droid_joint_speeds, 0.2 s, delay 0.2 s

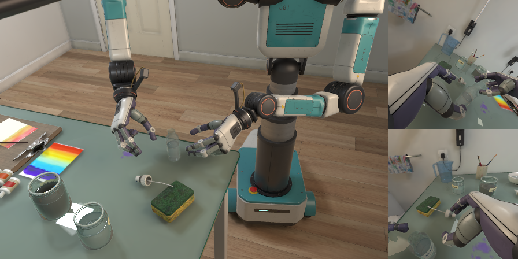R joints -17 111 -27 108 -88 -18 -119, 467 -427 80, 30 60 -74, 90 -44 0, 54, tips 15 13 122, 23 82 123, 7 82 122, -8 31 78, -18 32 70. L joints 26 -1 -60 96 -3 -35 98, 437 -296 69, 0 -94 -35, -100 0 0, 66, tips 15 -7 122, 23 -88 123, 6 -88 123, -9 -31 78, -18 -32 71. Torso joints 330. Camera 1131 -188 637, -79 -12 -60, -11 99 -5

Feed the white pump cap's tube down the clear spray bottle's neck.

[-0.91, 0.34, 0.82, -0.35, 0.12, 0.07, 0.03, 0.42, 0.000, 0.000, 0.000, 0.000, 0.000, 0.000, 0.000, 0.000, 0.000, 0.000, 0.000, 0.000, 0.000, 0.000, 0.000, -0.01, 0.00, 0.00, 0.00, -0.01, 0.00, 0.00, 0.30, 0.000, 0.000, 0.000, 0.000, 0.000, 0.000, 0.000, 0.000, 0.000, 0.000, 0.000, 0.000, 0.000, 0.000, 0.000, 0.002]
